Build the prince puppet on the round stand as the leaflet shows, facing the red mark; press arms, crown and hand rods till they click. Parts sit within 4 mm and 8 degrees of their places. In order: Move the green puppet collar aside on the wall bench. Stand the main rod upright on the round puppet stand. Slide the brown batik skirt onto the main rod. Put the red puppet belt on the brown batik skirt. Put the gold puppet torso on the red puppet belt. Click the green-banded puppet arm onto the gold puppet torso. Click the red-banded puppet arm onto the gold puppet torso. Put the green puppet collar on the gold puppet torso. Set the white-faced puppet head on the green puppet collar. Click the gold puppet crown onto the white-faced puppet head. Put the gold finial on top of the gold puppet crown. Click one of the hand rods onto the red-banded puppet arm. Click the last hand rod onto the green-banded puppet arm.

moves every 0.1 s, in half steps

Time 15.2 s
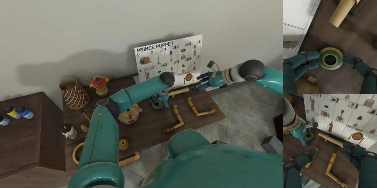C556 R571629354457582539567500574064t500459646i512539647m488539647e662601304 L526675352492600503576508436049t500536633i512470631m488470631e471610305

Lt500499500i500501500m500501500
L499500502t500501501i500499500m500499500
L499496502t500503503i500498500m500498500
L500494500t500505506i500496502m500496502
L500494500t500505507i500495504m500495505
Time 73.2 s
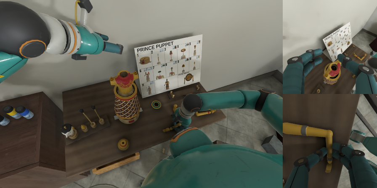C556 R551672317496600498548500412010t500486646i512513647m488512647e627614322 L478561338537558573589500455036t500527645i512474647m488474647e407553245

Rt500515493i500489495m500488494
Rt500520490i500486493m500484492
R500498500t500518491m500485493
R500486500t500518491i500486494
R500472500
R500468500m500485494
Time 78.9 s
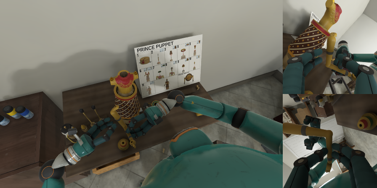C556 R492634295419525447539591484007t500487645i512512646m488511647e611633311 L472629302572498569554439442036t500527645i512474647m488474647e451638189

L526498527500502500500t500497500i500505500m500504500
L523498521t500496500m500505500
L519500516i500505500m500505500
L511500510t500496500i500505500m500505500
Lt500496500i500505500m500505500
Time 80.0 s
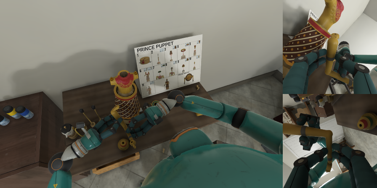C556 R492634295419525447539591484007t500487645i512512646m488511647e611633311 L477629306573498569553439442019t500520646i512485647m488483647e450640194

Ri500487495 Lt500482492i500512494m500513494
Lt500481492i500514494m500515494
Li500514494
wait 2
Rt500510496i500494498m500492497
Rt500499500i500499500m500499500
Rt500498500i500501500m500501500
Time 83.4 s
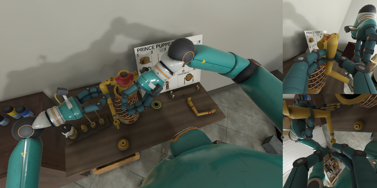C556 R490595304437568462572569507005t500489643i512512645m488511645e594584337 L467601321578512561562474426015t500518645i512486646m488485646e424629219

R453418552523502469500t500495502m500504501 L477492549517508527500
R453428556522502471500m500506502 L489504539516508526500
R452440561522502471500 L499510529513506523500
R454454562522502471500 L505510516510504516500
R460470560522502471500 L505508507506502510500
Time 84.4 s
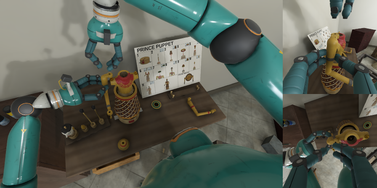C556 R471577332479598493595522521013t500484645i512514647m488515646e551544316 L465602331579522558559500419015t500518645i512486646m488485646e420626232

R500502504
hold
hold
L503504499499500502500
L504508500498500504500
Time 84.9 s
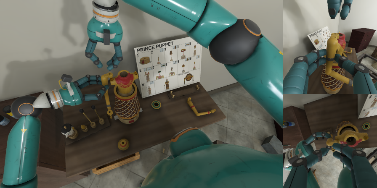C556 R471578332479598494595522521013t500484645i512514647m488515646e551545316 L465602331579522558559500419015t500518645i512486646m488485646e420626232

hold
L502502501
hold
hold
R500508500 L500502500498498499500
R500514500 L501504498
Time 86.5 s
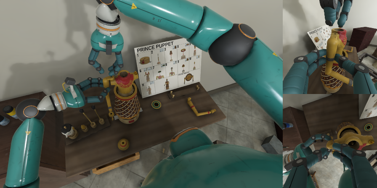C556 R471585333478597496595522521013t500484645i512514647m488515646e553549319 L465606331577524559560500420015t500518645i512486646m488485646e421627230

hold
hold
R500508500500498500500
R500514500
R502518501
R502518501
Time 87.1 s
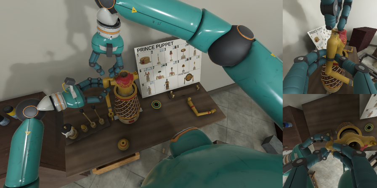C556 R471588333478597495595522522013t500484645i512514647m488515646e554550320 L465606331577524559560500420015t500518645i512486646m488485646e421627230

R500520500 L500502500
R500520500
R500522500
R500526500i500503501
R499524502i500505502m500505502
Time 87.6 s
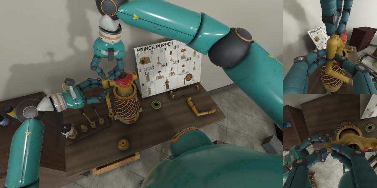C556 R471591333478597496595523521009t500484645i512510644m488510644e555552321 L465607331577524559560500420015t500517645i512486646m488485646e421627230

R499518502i500508504m500507504
R497502501i500510505m500509505
R497486501i500511505m500511505
R498472499i500511504m500510504
R500462500m500507502
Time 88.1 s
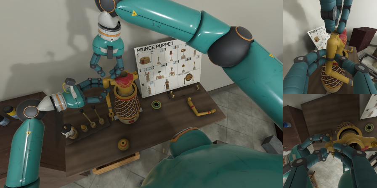C556 R471588333478597495595522521016t500485645i512518648m488518648e554550320 L465607331577524559560500420015t500517645i512486646m488485646e421627230

R501460498i500499499m500499499 L500496500
R501468498i500496498m500496498 L500496500501502498500
R500482500i500495498
R499494502
hold
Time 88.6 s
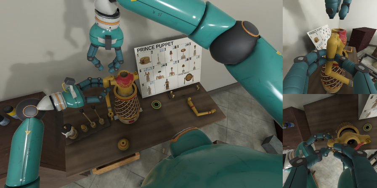C556 R471581333478597495595522522014t500484645i512516647m488516646e553546318 L465606331578523558560500420015t500517645i512486646m488485646e421627231

Ri500499500m500499500
hold
L500502500501500498500
L500504500502500496500t500486495i500511496m500511497
Lt500495499i500504499m500504499
Lt500501500i500499500m500499500
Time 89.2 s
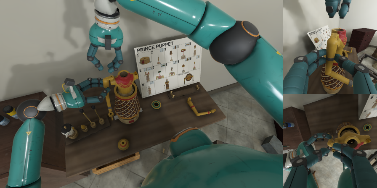C556 R471581333478597495595522522014t500484645i512515646m488515646e553546318 L465607331578522558560500420016t500518645i512485647m488484647e422628230

Lt500502500i500498500m500498500
Lt500503500i500497500m500497500
Lt500504500i500496500m500496500
Lt500506500i500493500m500493500
Lt500504500
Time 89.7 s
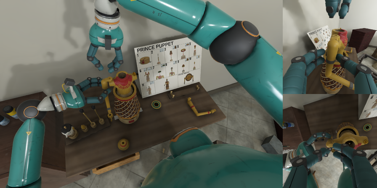C556 R471581333478597495595522522014t500484645i512515646m488515646e553546318 L465607331578521558560500420026t500523645i512481647m488480647e422628230

Lm500496500
hold
Li500499500
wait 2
R519494503505498503500t500491500i500509500m500509500 L482496486
R537490508508498506500t500488500i500511500m500511500 L467492476
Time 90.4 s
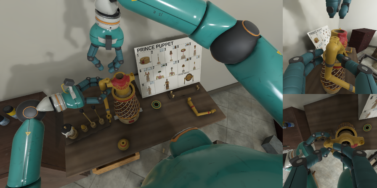C556 R472581333477597497595523522016t500483645i512516647m488516646e555546319 L464606330578521558560500420032t500525645i512476647m488476647e422628229

R530494507506500505500 L475492483e509512496
Ri500506500 Le530536520
L497500501e542544533
L497500501e545542539
Le547540540
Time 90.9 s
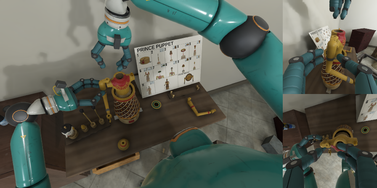C556 R476580334475597500594524523036t500473645i512526647m488526646e560546323 L460605328579521558560500420032t500525645i512476647m488476647e430636234

R508498502502500501500 L498496499499498502500t500502500i500498500m500499500e541532539
R538488509508498506500 L484468487496494500500e510506523
R573482515516496513500 L472440476490490497500
R592476518520496517500e623508550 L482414482485484494500
R598476519521496520500 L501398489480480492500
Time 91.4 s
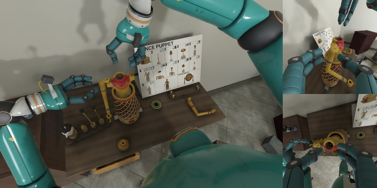C556 R486577336469595507592528527037t500473645i512526647m488526646e579547331 L456596325575523562564495423035t500527645i512474647m488475647e429635240

R596476519522496518500 L513394496479478489500
R597474517522494518500 L520396497477476488500
R597478517520494517500 L529406497477474488500
R598478519520496517500 L538414500476472490500
R598478519520496517500 L545428501474474489500e458404528
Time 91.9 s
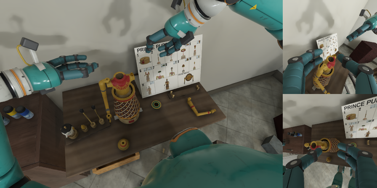C556 R516570342450583526584539539037t500473645i512526647m488526646e613550335 L462566324561532572579472446035t500527645i512474647m488475647e413612246

R598478519520496517500 L551438502475474487500
R598476519520496517500 L559450504475472487500
R595480520520494517500 L563462504475474487500
R592478518520494517500 L570472505475474487500
R582480516519496515500 L573482507475474487500e499376531
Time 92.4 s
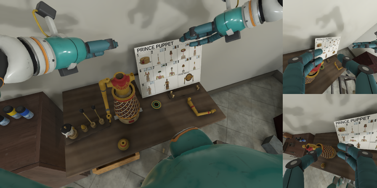C556 R541563347436566538575543550037t500473645i512526647m488526646e646557323 L479554325547544577585453475035t500527645i512474647m488475647e406581252

R563486513515498510500 L571492506477474488500e510390541
R541492508510498507500 L567498506479476489500e523414559
R522494505 L571504507479476489500e540432588
R510496503501500503500 L583512509477476488500e558444614
L589522510475476487500
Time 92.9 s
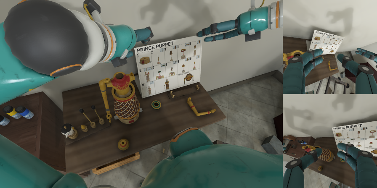C556 R552561349431559543571543555037t500473645i512526647m488526646e658559313 L499554327534556575582443506035t500527645i512474647m488475647e415558273

L593528512476474490500
L594534510476474490500
R500500500 L595542509475474487500
L594550510475474487500
L593556512477474488500
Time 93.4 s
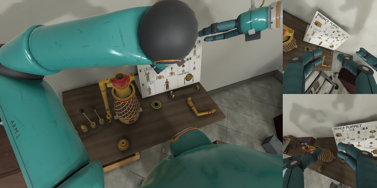C556 R552561349431559543571544555037t500473645i512526647m488526646e658559313 L525566329523571567570440539035t500527645i512474647m488475647e441550300

L590558513477476488500e594490549
L587562511476476490500e587490536
L583566509478476491500e585506535
L583570509479478489500
L579574512477478488500
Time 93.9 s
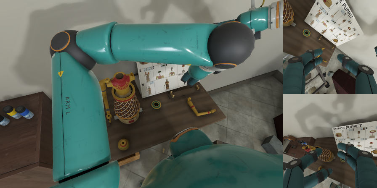C556 R552561349431559543571544555037t500473645i512526647m488526646e658559313 L549584332516582555552446566035t500527645i512474647m488475647e466551312

L578572511479478489500
L574578509479476489500
L570582509479478489500
L567584510479478489500
L565586509479478489500
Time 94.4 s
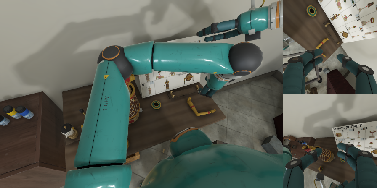C556 R552561349431559543571544555037t500473645i512526647m488526646e658559313 L568606335514591540531458585035t500527645i512474647m488475647e486564316

L562588510479478489500
L558590510479476489500
L553592507479476489500
L548596507479478489500
L543598509477476488500
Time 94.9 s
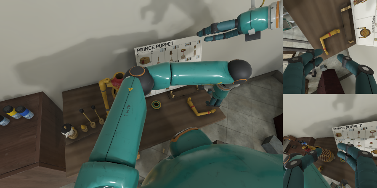C556 R552561349431559543571544555037t500473645i512526647m488526646e658559313 L584631337516596523507475597035t500527645i512474647m488475647e500581314

L537602508476476490500
L529598504477476488500
L523596503479476489500
L514582503482480491500
L508560502486486493500
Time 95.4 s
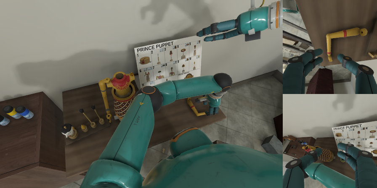C556 R552561349431559543571544555037t500473645i512526647m488526646e658559313 L591658338522597507484496599035t500527645i512474647m488475647e508597309

L504536502491492495500
L502514501
hold
hold
L504514502502500501500
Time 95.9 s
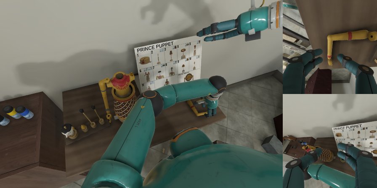C556 R552561349431558543571544555037t500473645i512526647m488526646e658559313 L592662338523597504481501598035t500527645i512474647m488475647e509599307

L508528502504498500500
L511536501
L510536503t500496500i500505500m500505500
L510532503t500495500i500506500
L506526501m500505500
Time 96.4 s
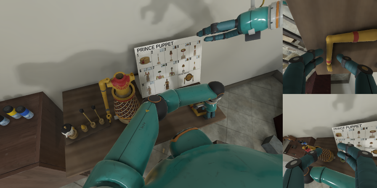C556 R552561349431559543571544555037t500473645i512526647m488526646e658559313 L594671339523597506480499598030t500524645i512477647m488478647e513603305

L503514499t500495500i500506500m500506500
Lt500495500i500505500m500505500
Li500505500m500505500
Lt500495500i500505500m500506500
Lt500495500i500505500m500506500
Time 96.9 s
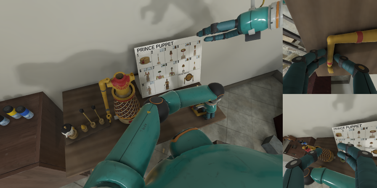C556 R552561349431559543571544555037t500473645i512526647m488526646e658559313 L595672338523597505480499598017t500518645i512483646m488485647e514603304

Lm500506500
Lt500495500i500505500m500506500
Lt500501500m500501499
Li500505500
L497504505502500501500t500495498i500502499m500506498
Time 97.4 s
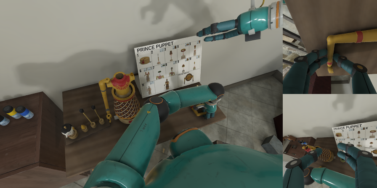C556 R552561349431559543571544555037t500473645i512526647m488526646e658559313 L595672338523597506480499598013t500516646i512486647m488488647e514603304

Lt500487495i500507497m500511496
L498502504t500480491i500512495m500515494
L498490504t500480490i500514494m500516493
L498476504t500481491m500517493
L500468500
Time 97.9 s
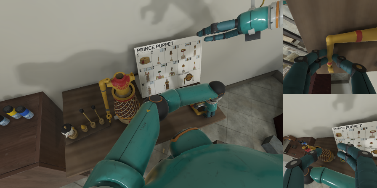C556 R552561349431559543571544555037t500473645i512526647m488526646e658559313 L595670339523597506480498598008t500513645i512487646m488489647e514602305

L501470498
L500482500m500516493
hold
hold
hold
L485492494505506496500
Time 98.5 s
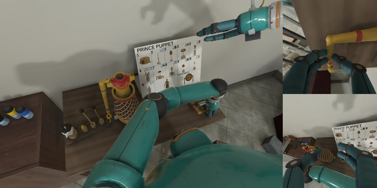C556 R552561349431558543571544555037t500473645i512526647m488526646e658559313 L595666339524597507481498598008t500513645i512487646m488489647e513600306

L470486489511512492500
L457484487514518490500
L453482482515522488500
L454482480517524484500
L457482482519526485500
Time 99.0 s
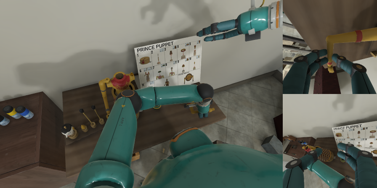C556 R552561349431558543571544555037t500473645i512526647m488526646e658559313 L584661335535592514496486599008t500513645i512487646m488489647e491603310

L463484485519526485500
L471484487519526485500
L475484487519524485500
R503502499 L479480489519524485500
R519512499500496504500 L480478490517526484500
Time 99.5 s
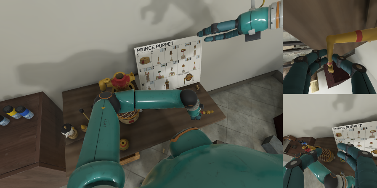C556 R552561349431558543571544555037t500473645i512526647m488526646e658559313 L576656332553582521518465592008t500513645i512487646m488489647e472604309

R539520495501492512500 L484476492517524484500
R547526493502490514500e562502420 L490478493515520488500
R547526493502490514500e557490412 L496482495512516490500
R544526494502490514500e548480412 L495482497511514492500
R539526493500492513500 L495484497508512493500
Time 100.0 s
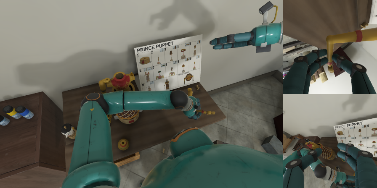C556 R563567348421549538561551561037t500473645i512526647m488526646e673558292 L574650330564574521528452583008t500513645i512487646m488489647e463603306

R530520495500494509500 L495488497507508495500
R520514497501494507500 L499488497505506494500
R516514499501494507500e508492472 L498490499505506496500
R516514499501496507500e508500475 L498490499504506497500
R515514497501496507500e508516484 L498490499504506497500
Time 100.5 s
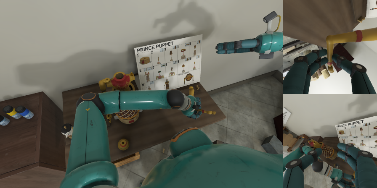C556 R569571347416542534553556564037t500473645i512526647m488526646e676554281 L573647329569570520532447578008t500513645i512487646m488489647e459602306

R515514497499496506500e511542497 L497490496504506497500
R519514499499496506500e515560497 L497490496505504496500
R519514499502496505500e512554495 L498490499505504496500
R522520498501494507500e514562491 L496486498506508497500
R534534495501488516500e511612488 L494466495511516492500
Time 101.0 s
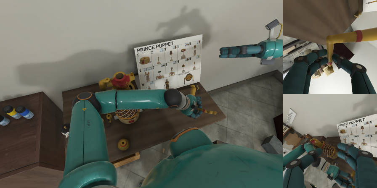C556 R574575346412536530547558567037t500473645i512526647m488526646e680568279 L573644329572567519534442574008t500513645i512487646m488489647e457601306

R548552494502484526500e502658479 L493448492516522486500
R548560494502482530500 L492432489519524485500
R539562493500480530500 L489426487519524485500
R528556494502480530500 L487414486519524485500
R521558495502480530500 L485418485516522486500e470440498
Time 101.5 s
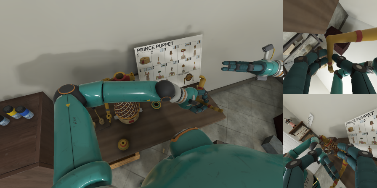C556 R585590344401507514515566574037t500473645i512526647m488526646e675608273 L570622325584553512539425553008t500513645i512487646m488489647e448590305

R513556496503480529500 L488434489513518489500
R506556497503480529500 L492454494508512493500
R496554498502482530500 L497476496
R490550497502482530500
R486546497501482528500
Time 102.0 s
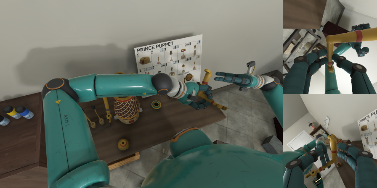C556 R586604343402479496483564575037t500473645i512526647m488526646e660630273 L569614324587548508540421546008t500513645i512487646m488489647e444582304

R481540497501482523500
R482530500501486519500
R487520500502492513500
R494510499
hold
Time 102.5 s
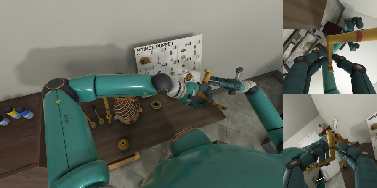C556 R583610342407467487469559574037t500473645i512526647m488526646e651637277 L569614324587548508540421547008t500513645i512487646m488489647e444582304

R500500500500500500500
hold
R496500500
R482496500497498501500
R468492501
R462490500497498501500
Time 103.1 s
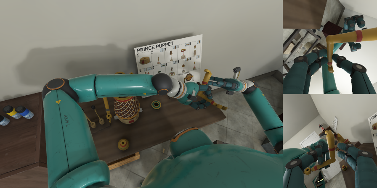C556 R579609343407466486467560573037t500473645i512526647m488526646e649638278 L569614324587548508540421547008t500513645i512487646m488489647e444582304

R462490498t500504500i500495500m500495500
R468492497498498499500
R475492496t500504500i500495500 Lt500482492i500515494m500515494
R488494498t500504500i500495500m500495500
Rt500504500i500495500m500495500
